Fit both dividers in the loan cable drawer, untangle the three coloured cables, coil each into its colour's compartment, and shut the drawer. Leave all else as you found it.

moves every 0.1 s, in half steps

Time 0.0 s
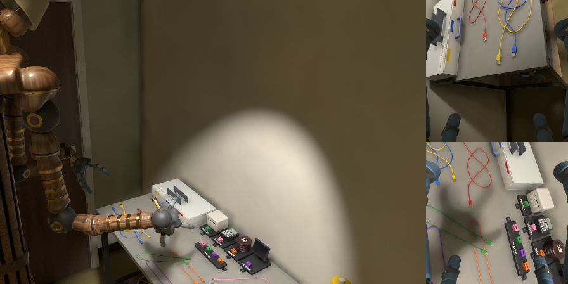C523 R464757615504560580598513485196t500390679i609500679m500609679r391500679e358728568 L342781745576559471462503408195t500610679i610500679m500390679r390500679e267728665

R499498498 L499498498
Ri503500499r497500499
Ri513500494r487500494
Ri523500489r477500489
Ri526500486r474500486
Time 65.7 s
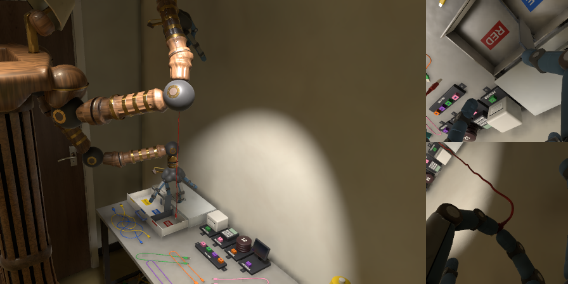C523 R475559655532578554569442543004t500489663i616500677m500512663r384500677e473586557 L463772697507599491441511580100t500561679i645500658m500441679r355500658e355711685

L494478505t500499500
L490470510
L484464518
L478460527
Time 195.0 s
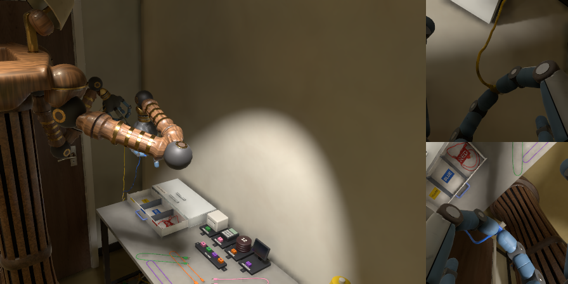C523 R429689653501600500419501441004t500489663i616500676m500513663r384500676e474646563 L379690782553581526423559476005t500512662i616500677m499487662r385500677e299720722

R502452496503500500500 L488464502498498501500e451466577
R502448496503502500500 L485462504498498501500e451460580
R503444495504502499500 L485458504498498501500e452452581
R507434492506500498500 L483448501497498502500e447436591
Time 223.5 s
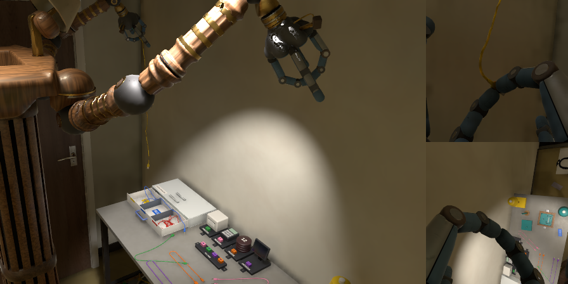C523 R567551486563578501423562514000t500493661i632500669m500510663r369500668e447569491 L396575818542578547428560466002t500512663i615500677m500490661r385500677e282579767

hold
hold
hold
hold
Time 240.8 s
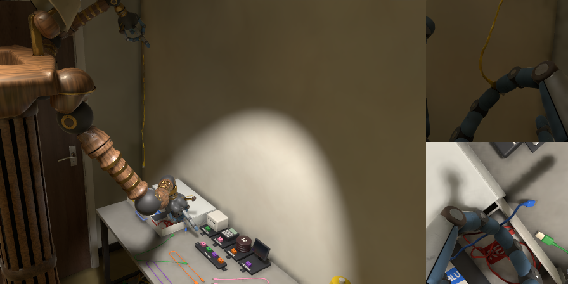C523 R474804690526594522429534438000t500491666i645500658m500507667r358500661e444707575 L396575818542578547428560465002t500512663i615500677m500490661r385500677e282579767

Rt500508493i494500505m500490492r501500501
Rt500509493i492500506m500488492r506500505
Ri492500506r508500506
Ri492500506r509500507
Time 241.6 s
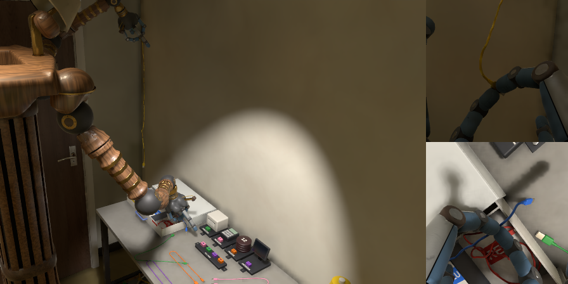C523 R474804690526594522429534438000t500491665i629500669m500507666r372500671e444707575 L396575818542578547428560465002t500512663i615500677m500490661r385500677e282579767

R498476497500498500500i493500504r505500503e502498499
R496460498500496500500i492500504r504500502
R497448500500496500500i493500504
R498440504500494500500i494500503r503500501
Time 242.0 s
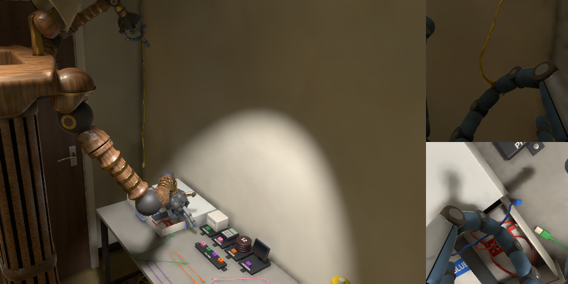C523 R474796690526594523431534437000t500491665i620500674m500507666r376500674e445706572 L396575818542578547428560466002t500512663i615500677m500490661r385500677e282579767

R499434511500494500500i495500503r504500502
R499434521500494500500r504500502
R503442536498494501500r505500502
R511456550497492502500
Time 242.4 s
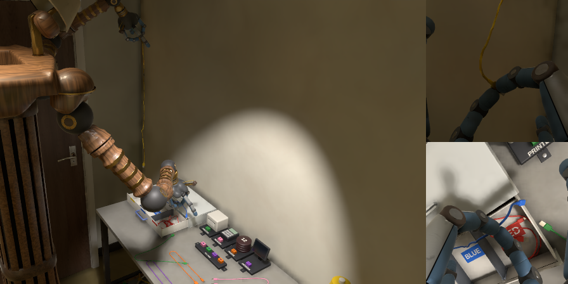C523 R474782696525594524434534433000t500491665i615500677m500507666r380500676e451701575 L396575818542578547428560466002t500512663i615500677m500490661r385500677e282579767

R517478560497492505500r503500501
R517490560497494505500r502500501
R513496546497494502500
R508496527
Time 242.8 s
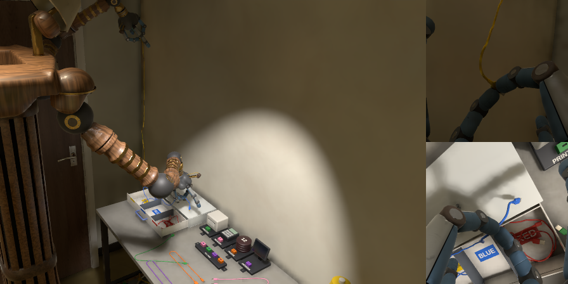C523 R477779709520596521436529429000t500491665i615500677m500507666r384500677e456694590 L396575819542578547428560465002t500512663i615500677m500490661r385500677e282579767

R502496509
R498496497503500500500
R498498494
hold
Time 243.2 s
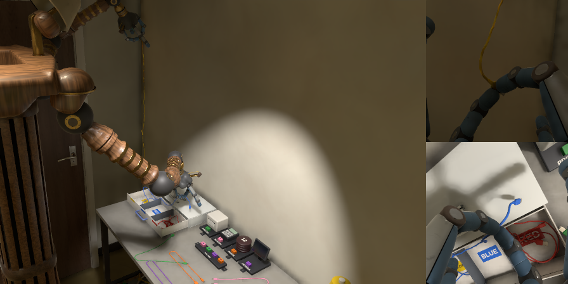C523 R477779710520595522437530429000t500491665i615500677m500507666r384500677e456694591 L396575818542578547428560466002t500512663i615500677m500490661r385500677e282579767

hold
hold
R500500497
hold
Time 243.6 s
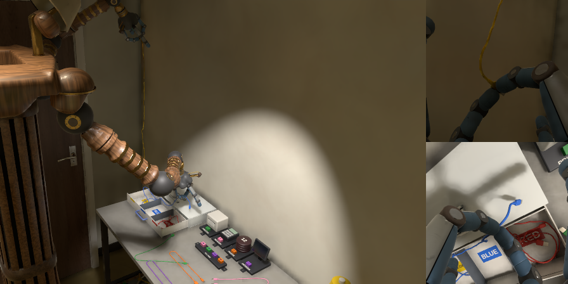C523 R477779710520595522437530429000t500491665i615500677m500507666r384500677e456694591 L396575819542578547428560465002t500512663i615500677m500490661r385500677e282579767

R499500496
hold
hold
R497512505498498501500
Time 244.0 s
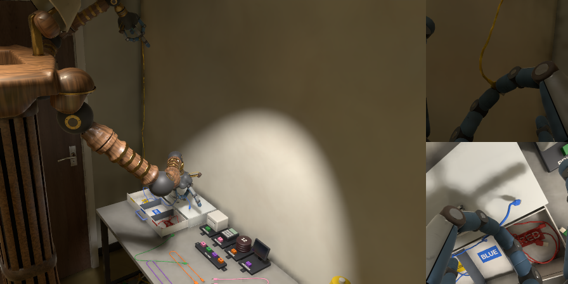C523 R477779710520595522437530429000t500491665i615500677m500507666r384500677e456694591 L396575818542578547428560466002t500512663i615500677m500490661r385500677e282579767

R494526512
R491534517497498502500
R489538522497496502500
R489538522495496504500
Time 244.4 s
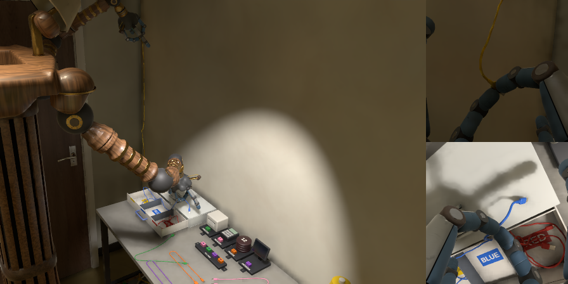C523 R475787714518596520438526426000t500491665i615500677m500507666r384500677e453693599 L396575818542578547428560465002t500512663i615500677m500490661r385500677e282579767

R488536520494496505500
R487532516494496505500
R490530513495496507500
R492528509493496508500
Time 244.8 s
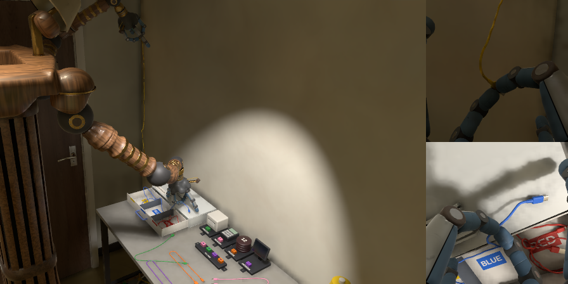C523 R473795719512598515439519423000t500491665i615500677m500507666r384500677e450691610 L396575818542578547428560465002t500512663i615500677m500490661r385500677e282579767

R494522505492496506500
R496510501
hold
R499498496
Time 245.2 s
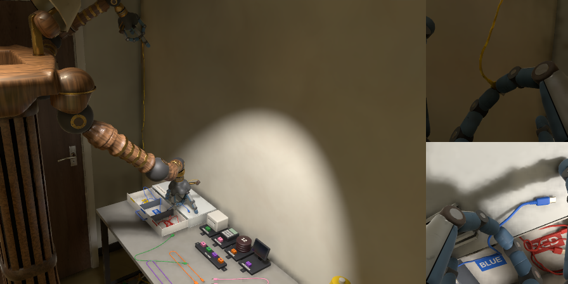C523 R472799720509599512440515422000t500491665i615500677m500507666r384500677e448690615 L396575818542578547428560465002t500512663i615500677m500490661r385500677e282579767

hold
hold
hold
hold
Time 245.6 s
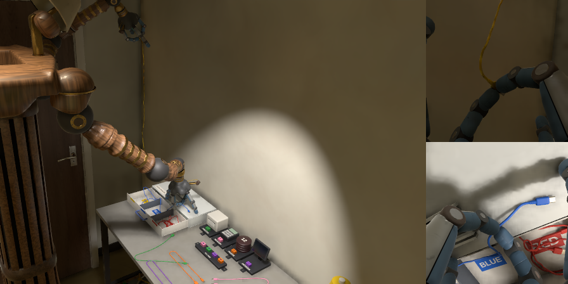C523 R472799720509599512440515422000t500491665i615500677m500507666r384500677e448690615 L396575818542578547428560466002t500512663i615500677m500490661r385500677e282579767

hold
Rt500506494i504500498m500491493r497500498
Rt500499496i516500491m500501495r491500496
Rt500491497i521500488m500510497r483500491
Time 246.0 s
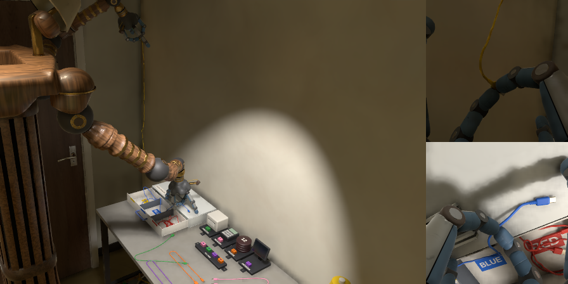C523 R472799720509599512440515422000t500490664i620500675m500507665r381500676e448690615 L396575818542578547428560465002t500512663i615500677m500490661r385500677e282579767

Rt500489498i522500487m500513498r478500487
Rt500490501i518500487m500513501
Rt500496501m500507501r488500490
Rr492500493
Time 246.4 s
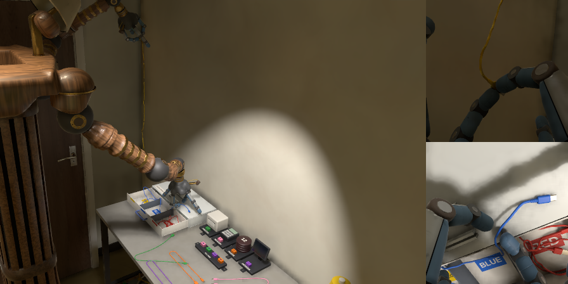C523 R472799720510599512440515422021t500480663i644500659m500520663r360500663e448690616 L396575818542578547428560466002t500512663i615500677m500490661r385500677e282579767

hold
R499488496r496500497
R499470496
R509460485498508501500
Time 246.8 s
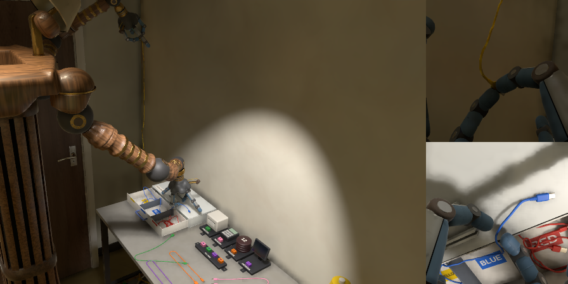C523 R472796720510599512440515422022t500480663i646500658m500521663r354500657e449690614 L396575818542578547428560465002t500512663i615500677m500490661r385500677e282579767

R523462468497518505500
R536470456495526509500
R544480449492532509500
R541486452492530506500
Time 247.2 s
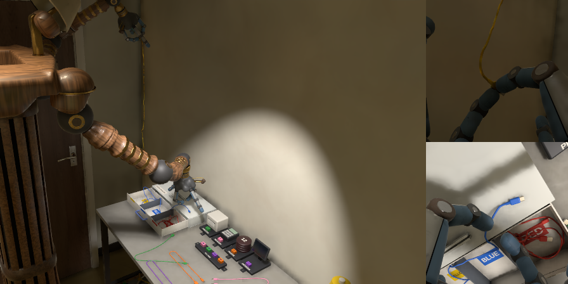C523 R479790711506600506425509434022t500480663i646500658m500521663r354500657e453689609 L396575818542578547428560466002t500512663i615500677m500490661r385500677e282579767

R530492464494522505500
R517494479497512502500
R503496490498504501500
hold
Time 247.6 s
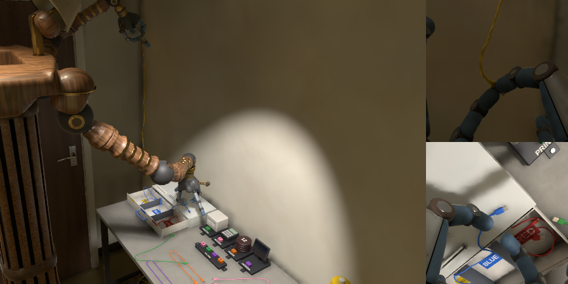C523 R484789707504600503418505443022t500480663i646500658m500521663r354500657e454689607 L396575818542578547428560465002t500512663i615500677m500490661r385500677e281579767

hold
R500498497
hold
R500500497500502500500
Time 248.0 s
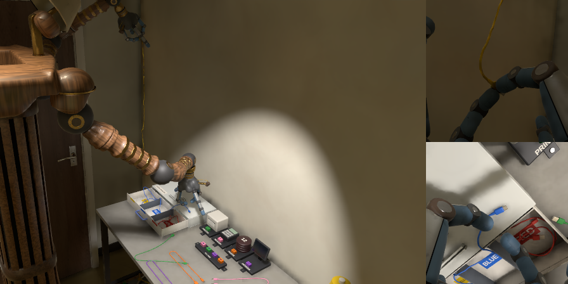C523 R484789707504600503418505442022t500480663i646500658m500521663r354500657e454688607 L396575818542578547428560465002t500512663i615500677m500490661r385500677e282579767

R501506494503508500500
R502514493507516502500
R504526492512524506500
R505532493513530507500
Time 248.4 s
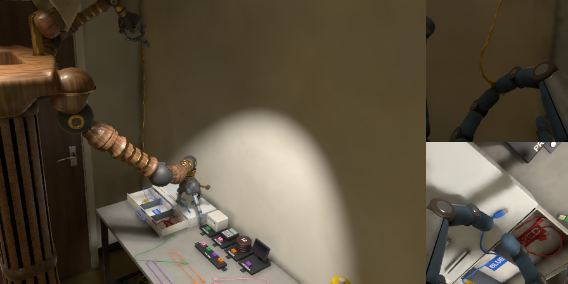C523 R485792706502600507412505453022t500480663i646500658m500521663r354500657e453691605 L396575818542578547428560465002t500512663i615500677m500490661r385500677e282579767

R505536493511526507500
R505536496508518504500
R500534497504510502500
R500524500t500504500m500497500
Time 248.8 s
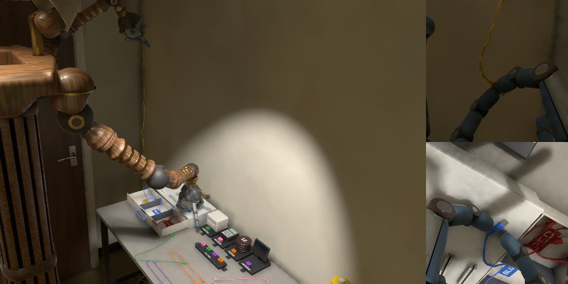C523 R485801706500599512406504467022t500480663i646500658m500521663r354500657e450694606 L396575818542578547428560466002t500512663i615500677m500490661r385500677e282579767

R497510500t500505500m500495500
R498500497t500505500m500495500
Rt500505499m500495500
Rt500505500m500495501
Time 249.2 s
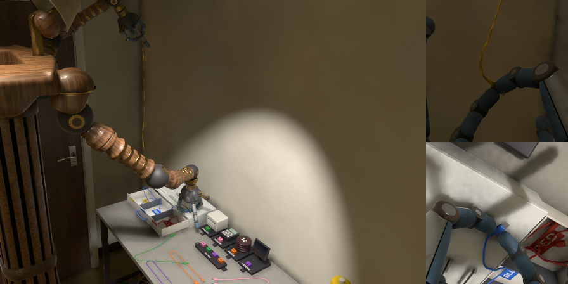C523 R485802707500599512406504467010t500486663i646500658m500515663r354500657e449694607 L396575818542578547428560465002t500512663i615500677m500490661r385500677e282579767

Rt500505500m500495500
Rt500500499m500500499
Rt500502497i498500501m500496496r502500502
Ri496500503r504500504
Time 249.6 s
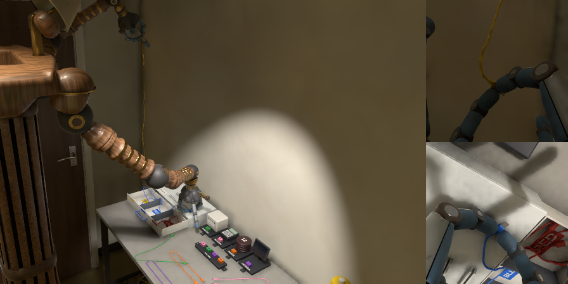C523 R485802707500599512406504467007t500487663i645500658m500514662r354500658e449694607 L396575818542578547428560466002t500512663i615500677m500490661r385500677e282579767

Rt500504498i495500504m500495497r505500505
Ri493500506r505500504
R499498496i493500505r504500503
Ri493500505
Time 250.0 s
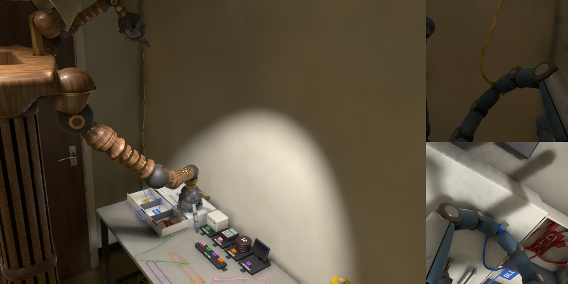C523 R485802707500599512406504467006t500488662i638500664m500513662r363500665e449694607 L396575818542578547428560466002t500512663i615500677m500490661r385500677e282579767

hold
hold
R499496496
R499486496
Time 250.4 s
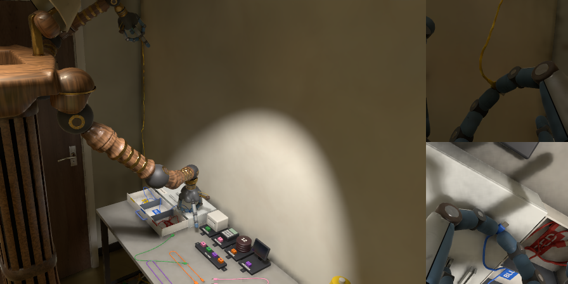C523 R485802707500599512406504467005t500489662i634500667m500513662r365500667e449694607 L396575818542578547428560465002t500512663i615500677m500490661r385500677e282579767

R499474496i499500501r496500497
R498462497500502500500i497500502m500494497r497500497e515490493
R494452499500504500500t500504497i496500503m500494496r498500498
R488444502501512502500i494500503m500493495r500500499
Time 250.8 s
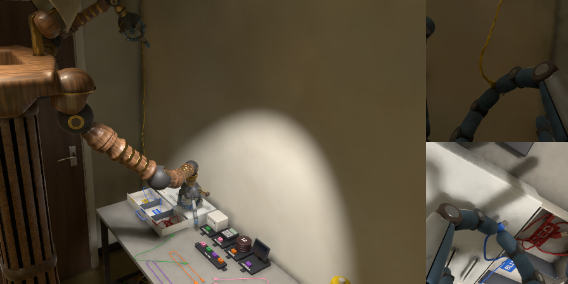C523 R485794707501599512405505468005t500488663i632500669m500513662r366500668e452693603 L396575818542578547428560466002t500512663i615500677m500490661r385500677e282579767

R480440503505520503500t500505496i494500504m500492494r499500499
R472434507507530505500t500506496i494500504m500491494r498500499
R467430511507536505500t500506495i494500503m500490493r498500499
R462424513508540507500t500507495i495500503r499500499
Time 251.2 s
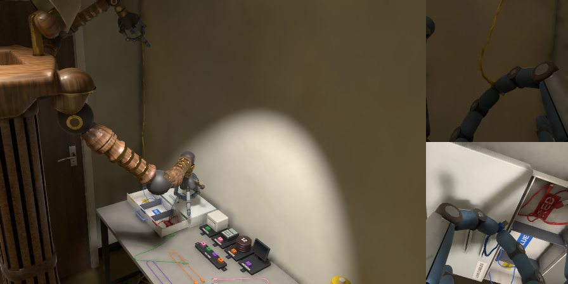C523 R479780709501599517401503490005t500488663i624500673m500512663r368500669e452696596 L396575818542578547428560466002t500512663i615500677m500490661r385500677e282579767

R459416512509546508500i495500502m500489492r502500501
R456410515510550510500i495500503
R453406515512552511500e490508500
R456402515510552513500t500507494i496500502r497500498
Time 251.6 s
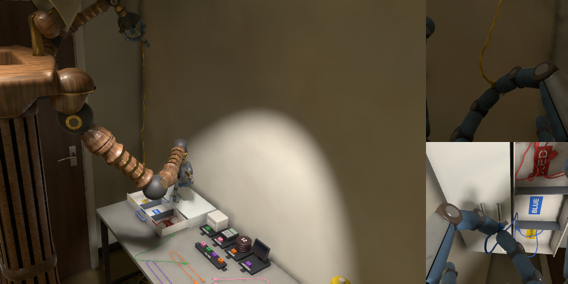C523 R470760713502597524404496527004t500488663i619500676m500512663r375500673e448700593 L396575818542578547428560465002t500512663i615500677m500490661r385500677e282579767

R457402514510552515500
R458402515510552515500
R460400514508552517500
R464400513508550519500
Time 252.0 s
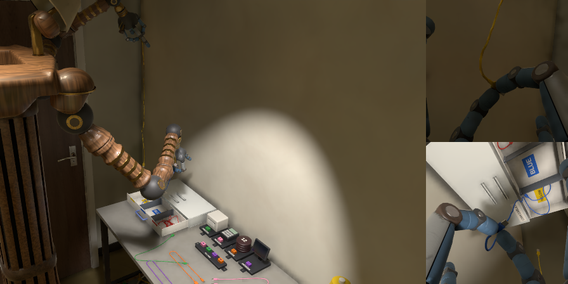C523 R461738716503595530424482562005t500489663i616500677m500512663r374500673e445701596 L396575818542578547428560465002t500512663i615500677m500490661r385500677e282579767

R469400512508550519500
R470398511508552519500
R469398509506552521500
R469400509507550522500
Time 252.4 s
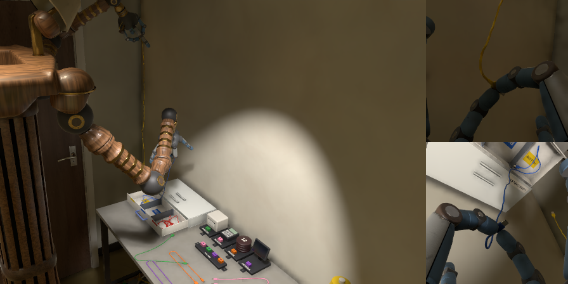C523 R454716719501594534458469585005t500489663i616500677m500512663r374500673e444699603 L396575818542578547428560465002t500512663i615500677m500490661r385500677e282579767

R470400511507548522500e509472547
R472398510506550523500
R472398510506550523500e517460548
R472400510506548523500e537444537
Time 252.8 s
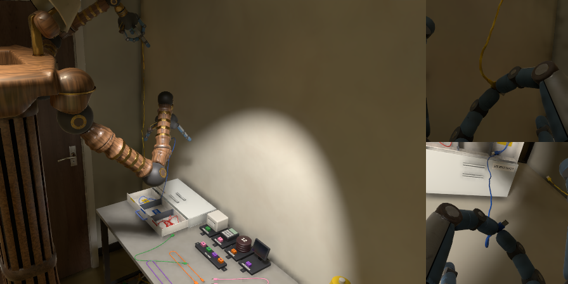C523 R448693722499592539500461592005t500489663i616500677m500513663r374500673e446693613 L396575818542578547428560465002t500512663i615500677m500490661r385500677e282579767

R472400510504548525500e554430529
R473398508504548525500e557422526
R473398508506548526500e556418522
R475398507506548526500e553412522
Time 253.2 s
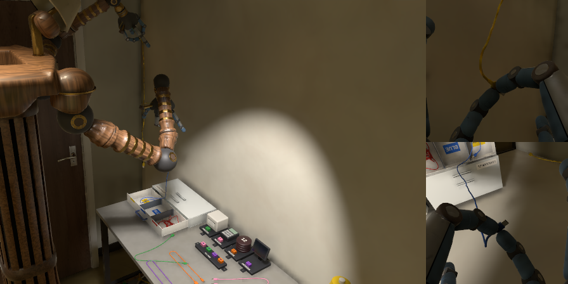C523 R442671725498590543541462583005t500489663i616500677m500513663r374500673e458677619 L396575818542578547428560466002t500512663i615500677m500490661r385500677e282579767

R477398506506548526500e551406519
R481396505504548527500e550400514
R487392503504548527500e549392510
R493390498504548527500e548386500
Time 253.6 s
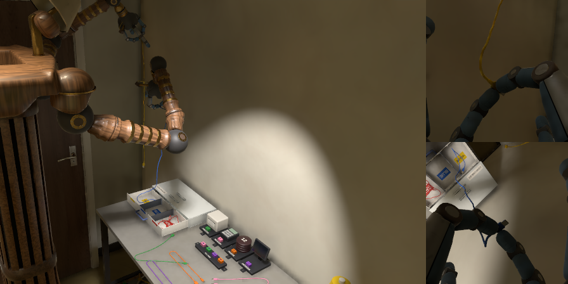C523 R437647727497589546575472559005t500489663i616500677m500513663r374500673e469654623 L396575818542578547428560466002t500512663i615500677m500490661r385500677e282579767

R501390494502546529500e545380492
R508390491502546529500e532392495
R514390489503546526500e515414506
R516390488503544526500e513412500
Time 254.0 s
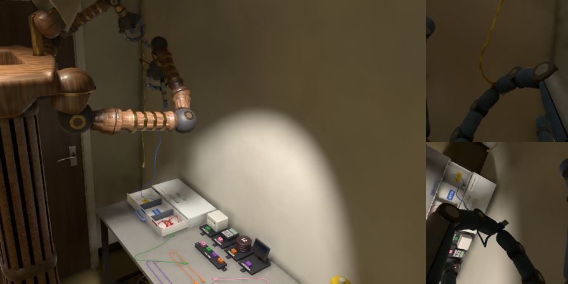C523 R439623726497587548596489527005t500489663i616500677m500513663r374500673e476631622 L396575818542578547428560466002t500512663i615500677m500490661r385500677e282579767

R516392488503542526500e510412497
R520392487502542524500e512400486 Le507502502
R519396485500542526500e513384469
R519398485502540524500e511372453
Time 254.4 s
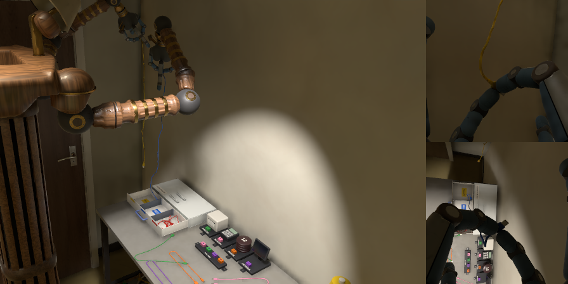C523 R442599725496587549599509494005t500489663i616500677m500513663r374500673e479607618 L396575818542578547428560466002t500512663i615500677m500490661r385500677e281578767

R517406486502536522500e503376449
R514416486502534519500e494406467
R513424487501530517500e488442492
R510436490501524514500e487464506
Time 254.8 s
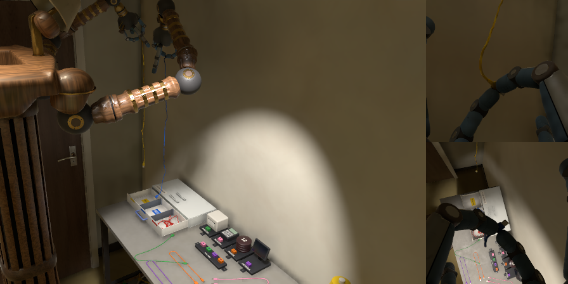C523 R446580722496586551592524468005t500489663i616500677m500513663r374500673e478585611 L396575818542578547428560466002t500512663i615500677m500490661r385500677e281579767

R509446493502522512500e488472504
R508460494502518512500e491478505
R507474492502514509500
R505492491501508504500
